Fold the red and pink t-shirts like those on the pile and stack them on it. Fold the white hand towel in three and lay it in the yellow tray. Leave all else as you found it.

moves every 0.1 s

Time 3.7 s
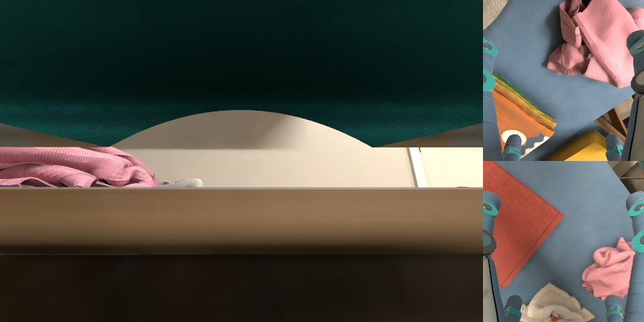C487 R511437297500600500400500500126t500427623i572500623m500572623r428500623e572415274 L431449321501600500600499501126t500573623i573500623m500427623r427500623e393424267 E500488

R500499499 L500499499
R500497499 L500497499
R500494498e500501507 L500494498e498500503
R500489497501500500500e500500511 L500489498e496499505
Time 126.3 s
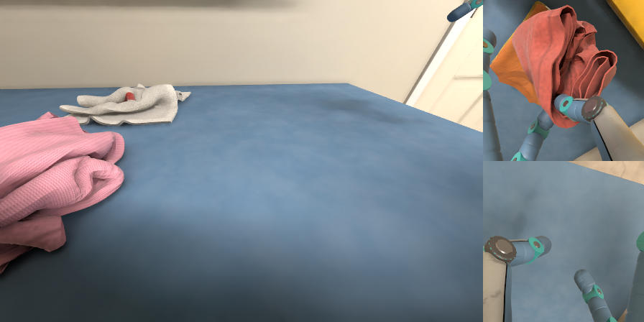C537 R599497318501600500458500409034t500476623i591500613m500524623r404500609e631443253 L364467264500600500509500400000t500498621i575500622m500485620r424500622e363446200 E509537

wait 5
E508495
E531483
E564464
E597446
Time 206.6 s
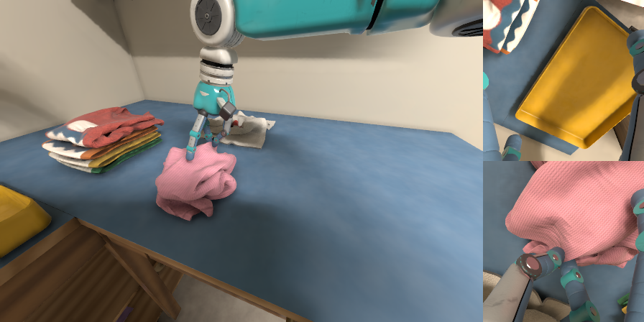C534 R483543333483598505410482540000t500493625i575500622m500504627r425500622e555484296 L397482302499600500587501451126t500573623i593500612m500428623r407500612e359457248 E500534

R503486497500500498500
R504486497499500498500
R504486497499500498500
R504486497
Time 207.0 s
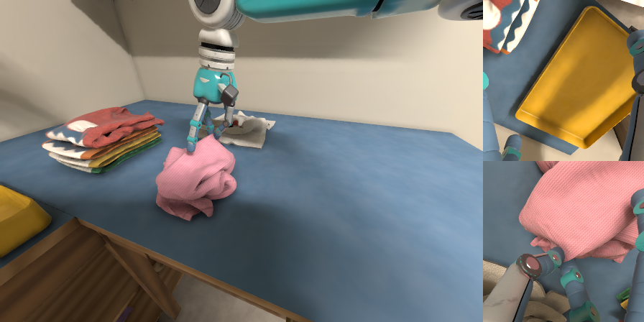C534 R484538332486599505410485540000t500493625i575500622m500504627r425500622e556481297 L397482302499600500587501451126t500573623i593500612m500428623r407500612e359457248 E500534

R503487497500500498500e503490501
R502491498e500492501
Re500497500
hold
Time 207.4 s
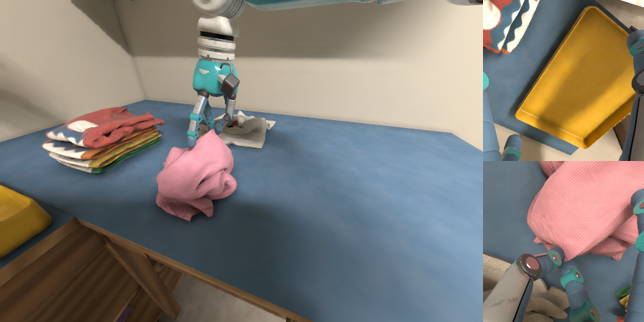C534 R485535332487599505410486540000t500493625i575500622m500504627r425500622e557478297 L397482302499600500587501451126t500573623i593500612m500428623r407500612e359457248 E500534

hold
hold
hold
R505493497499500499500
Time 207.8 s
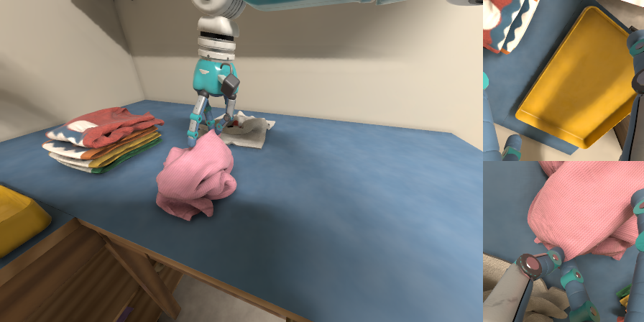C534 R485535332487599504409487540000t500493625i575500622m500504627r425500622e557478297 L397482302499600500587501451126t500573623i593500612m500428623r407500612e359457248 E500534

R510486495
R512483494499501498500
R513485494
R513486493499500498500
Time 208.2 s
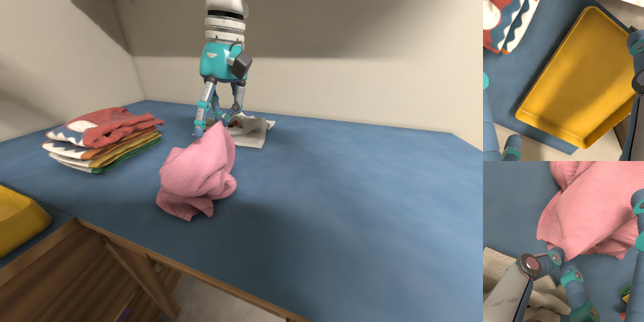C534 R491529330490599503410489541000t500493625i575500622m500504627r425500622e561475298 L397482302499600500587501451126t500573623i593500612m500428623r407500612e359457248 E500534

R514487493499500497500
R513488493
R513490493499500498500
R514493493499500498500
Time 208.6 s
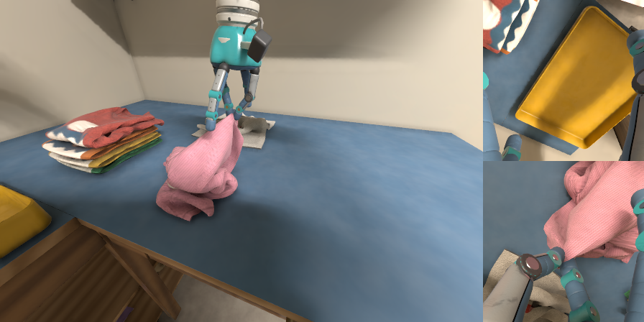C534 R496525327493600502409493541000t500493625i575500622m500504627r425500622e567473299 L397482302499600500587501451126t500573623i593500612m500428623r407500612e359457248 E500534

R515495493499500498500
R515497493499500498500
R515498492
R515498492500500499500e517497499
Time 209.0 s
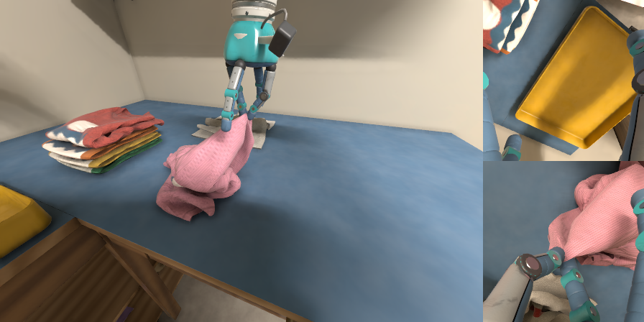C534 R503525324495600501409495541000t500493625i575500622m500504627r425500622e573473299 L397482302499600500587501451126t500573623i593500612m500428623r407500612e359457248 E500534

R516499492500500499500
R516499491499500498500
R517499491
R517499491
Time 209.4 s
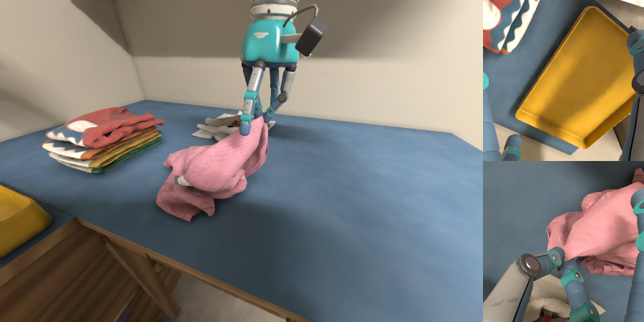C534 R510525321497600500409497541000t500493625i575500622m500504627r425500622e580472298 L397482302499600500587501451126t500573623i593500612m500428623r407500612e359457248 E500534

R517499491500500499500
R517499491
R517499491500500499500
R518500490499500499500
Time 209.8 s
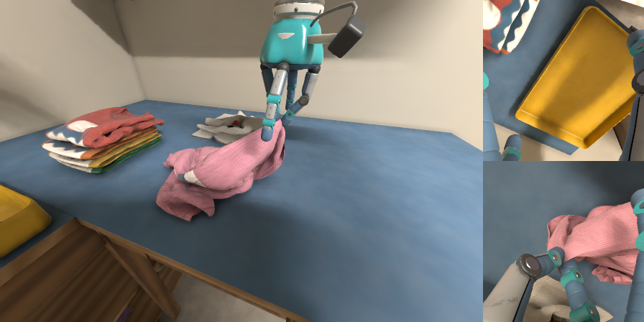C534 R518525317498600500409498541000t500493625i575500622m500504627r425500622e587472297 L397482302499600500587501451126t500573623i593500612m500428623r407500612e359457248 E500534

R519500490499500499500
R519501490
R518501490500500499500
R511500493
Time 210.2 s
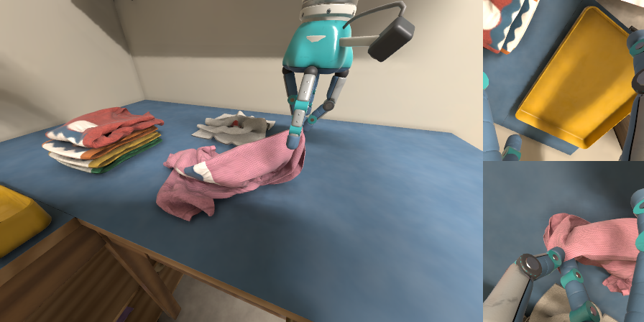C534 R525526313499600500409500541000t500493625i575500622m500504627r425500622e595472295 L397482302499600500587501451126t500573623i593500612m500428623r407500612e359457248 E500534

hold
hold
hold
hold
hold
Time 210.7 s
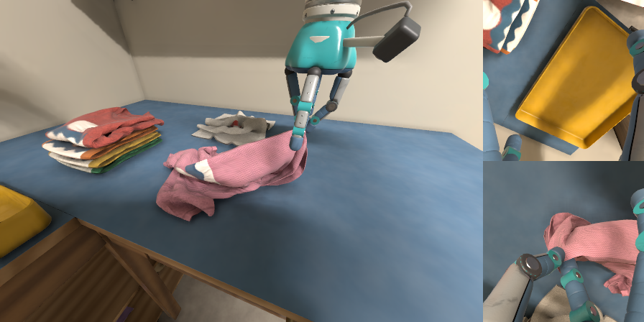C534 R525526313500600499409500541000t500493625i575500622m500504627r425500622e596472294 L397482302499600500587501451126t500573623i593500612m500428623r407500612e359457248 E500534

hold
hold
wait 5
R497489500501499500500
R494479501503499500500
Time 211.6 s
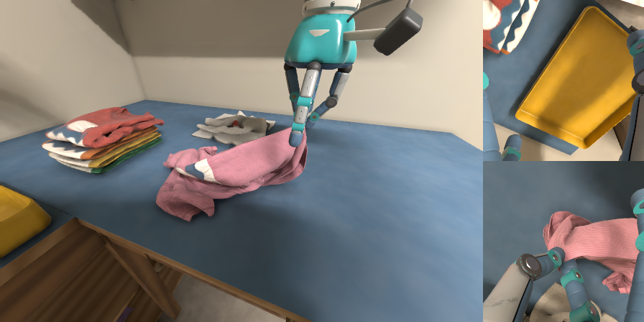C534 R525523313499600501409499541000t500493625i575500622m500504627r425500622e595472295 L397482302499600500587501451126t500573623i593500612m500428623r407500612e359457248 E500534

R493475501503499499500
R493476501503498499500
R493476502503498500500e493484502
R493476501503498500500e494482501
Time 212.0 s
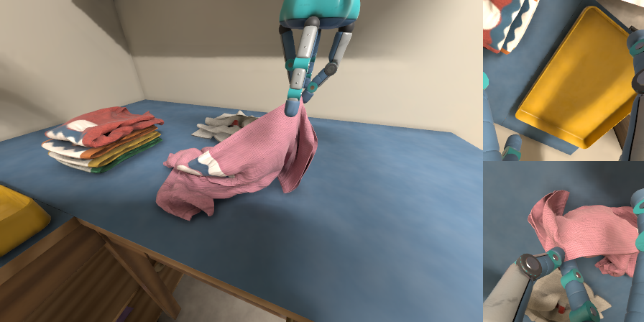C534 R522514314500600505408498539000t500493625i575500622m500504627r425500622e592465296 L397482302499600500587501451126t500573623i593500612m500428623r407500612e359457248 E500534

R494476501503499500500e493485501
R494475501503499500500
R494477501503498500500
R494476501503498500500
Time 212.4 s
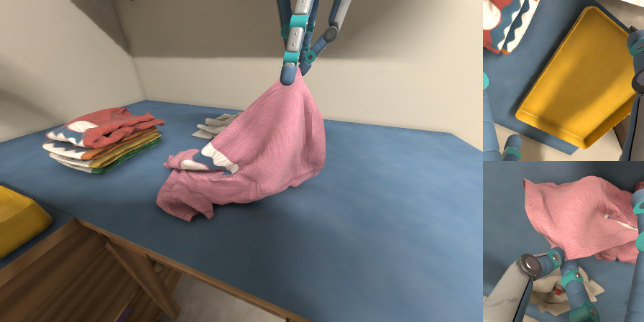C534 R519504315500600510407496536000t500493625i575500622m500504627r425500622e590459296 L397482302499600500587501451126t500573623i593500612m500428623r407500612e359457248 E500534

R494476501503499500500
R494476501503499499500
R494476500503498499500
R495476500503498500500
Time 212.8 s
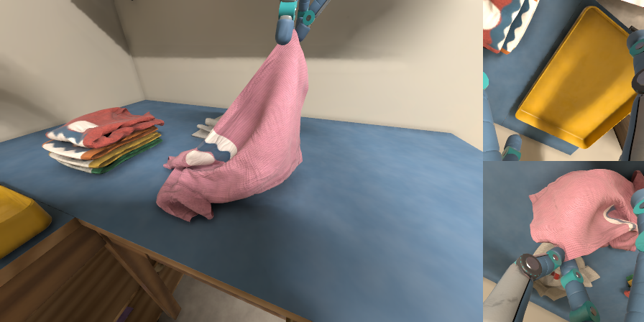C534 R516494316500599514406496534000t500493625i575500622m500504627r425500622e587454296 L397482302499600500587501451126t500573623i593500612m500428623r407500612e359457248 E500534

R495477501503498500500
R495477501503499500500
R495476500504498499500
R495476500505497499500
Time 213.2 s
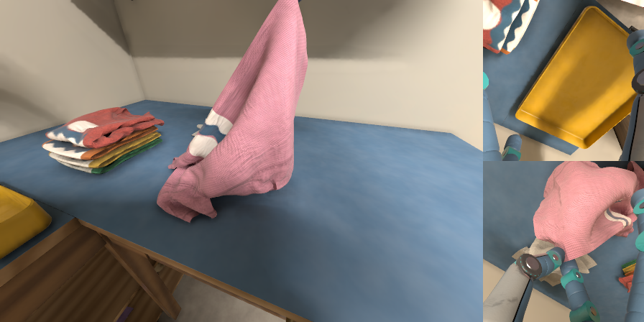C534 R514484317501598519405495531000t500493625i575500622m500504627r425500622e584448295 L397482302499600500587501451126t500573623i593500612m500428623r407500612e359457248 E500534

R495477501505497499500e495480495
R495477501504498499500e495473492
R495476501504498499500
R494476500504497499500
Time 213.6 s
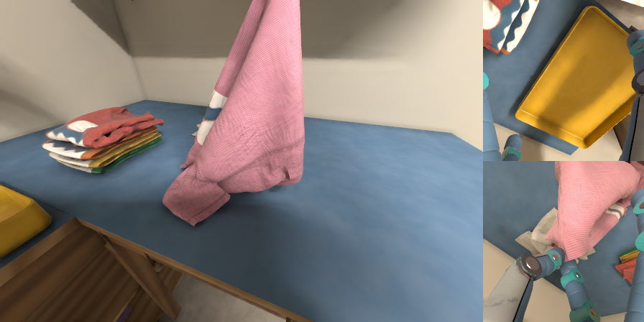C534 R512475318501597525404494527000t500493625i575500622m500504627r425500622e582439293 L397482302499600500587501451126t500573623i593500612m500428623r407500612e359457248 E500534

R494477501505497500500
R495477501505497500500
R496477501504497499500
R496476500504497499500e495482492
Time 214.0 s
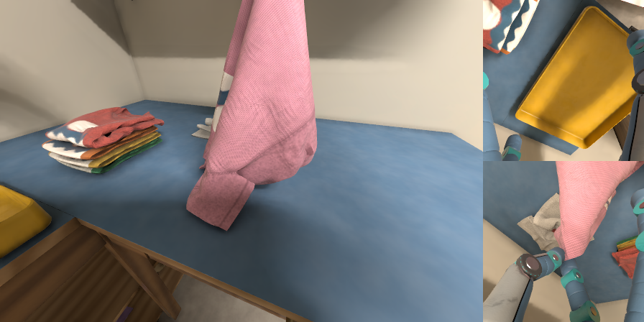C534 R510465319500595531403493522000t500493625i575500622m500505627r425500622e579434291 L397482302499600500587501451126t500573623i593500612m500428623r407500612e359457248 E500534

R496477500505497499500e496477489
R497477500505497499500e496481490
R497477500505497499500e496487493
R497478500504498499500
